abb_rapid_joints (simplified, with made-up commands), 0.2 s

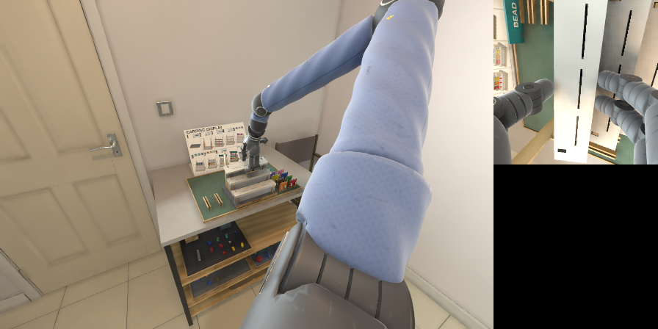R joints 12 128 -43 112 -35 6 -38, 503 -860 182, 32 -23 -92, -75 52 -40, 48, tips 0 -37 176, 15 34 178, -15 34 178. Torso joints 609. Base. Head -62 28. Camera 95 -90 652, 41 -77 -48, -88 -47 0
MoveAbsJ [11.9,128.1,-42.7,112.4,-35.3,6.5,-38.4], v10, fine, tool0;
g_MoveTo 47.8;
Set_thumb [0.0,-36.5,176.3];
Set_index [15.2,33.7,178.0];
Set_middle [-15.2,33.8,178.0];
Set_torso [609.3];
Set_base [0.0,0.0,0.0];
Set_head [-62.1,28.4];

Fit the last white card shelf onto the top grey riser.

MoveAbsJ [15.5,128.3,-46.4,115.5,-31.6,0.0,-38.8], v80, fine, tool0;
g_MoveTo 47.3;
Set_thumb [0.0,-36.3,176.2];
Set_index [15.2,33.3,177.8];
Set_middle [-15.2,33.3,177.8];
Set_base [-0.1,0.0,0.0];
Set_head [-62.0,28.4];
